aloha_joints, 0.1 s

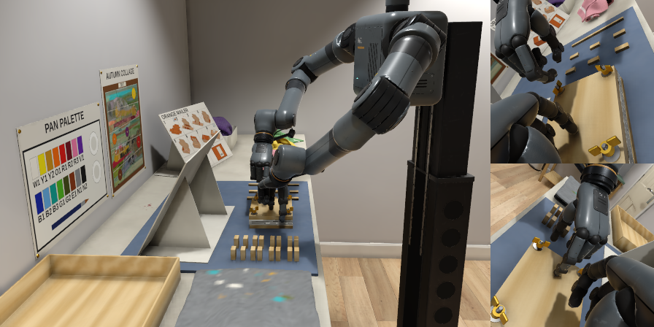R joints 34 66 -74 122 53 -32 -4, 414 -102 101, 1 -1 -100, 32 95 -1, 15, tips 17 24 107, 26 68 109, 6 44 75, -13 41 67. L joints 43 56 -92 113 32 -21 20, 404 40 62, 1 -5 -100, -33 94 -5, 49, tips 16 -2 123, 28 -90 125, 6 -44 75, -13 -41 66. Torso joints 798. Base. Camera 595 1338 557, -8 -96 -26, -100 9 -2
[0.743, 0.985, -1.597, 1.979, 0.561, -0.372, 0.344, 0.51, 0.016, -0.002, 0.123, 0.028, -0.090, 0.125, 0.006, -0.044, 0.075, -0.013, -0.041, 0.066, 0.591, 1.149, -1.300, 2.132, 0.920, -0.565, -0.062, 0.16, 0.017, 0.024, 0.107, 0.026, 0.068, 0.109, 0.006, 0.044, 0.075, -0.013, 0.041, 0.067, 0.798, 0.000, 0.000, 0.000]

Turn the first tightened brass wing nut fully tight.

[0.752, 0.969, -1.615, 1.959, 0.568, -0.414, 0.342, 0.35, 0.016, -0.002, 0.123, 0.026, -0.075, 0.125, 0.006, -0.044, 0.074, -0.013, -0.040, 0.066, 0.801, 1.094, -1.368, 1.983, 1.474, -0.624, -0.662, 0.16, 0.017, 0.024, 0.108, 0.026, 0.069, 0.109, 0.006, 0.044, 0.074, -0.013, 0.041, 0.066, 0.797, 0.000, 0.000, 0.000]
